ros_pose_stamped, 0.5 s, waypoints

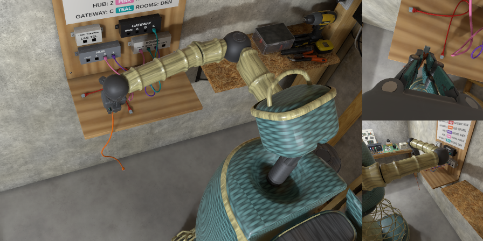R 668 223 1028, 35 -4 -94, -11 -99 1, 12. Base. Camera -175 522 2260, 45 -35 -82, -46 -88 12
pose: {position: {x: 0.6677, y: 0.2228, z: 1.0283}, orientation: {x: 0.982, y: -0.053, z: 0.178, w: 0.013}}
gripper: {position: 0.0115}
base: {forward: 0.0000, left: 0.0000, turn_left: 0.000}

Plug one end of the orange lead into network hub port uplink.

pose: {position: {x: 0.8350, y: 0.2332, z: 1.0600}, orientation: {x: 0.962, y: -0.051, z: 0.268, w: 0.013}}
gripper: {position: 0.0002}
